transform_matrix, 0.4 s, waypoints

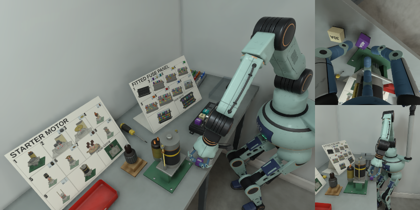R 472 210 64, 19 -17 -97, 65 76 0, 36, tips 0 -43 147, 15 9 147, -15 9 146. Base. Camera 651 717 774, -5 -80 -60, -99 14 -10
matrix: -0.733 0.652 0.195 0.472 0.629 0.758 -0.173 0.210 -0.260 -0.004 -0.966 0.064; gripper: 0.036; thumb: 0.000 -0.043 0.147; index: 0.015 0.009 0.147; middle: -0.015 0.009 0.146
base: 0.000 0.000 0.000

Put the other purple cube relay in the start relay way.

matrix: -0.722 0.665 0.192 0.473 0.642 0.747 -0.176 0.207 -0.260 -0.004 -0.966 0.035; gripper: 0.037; index: 0.015 0.009 0.146
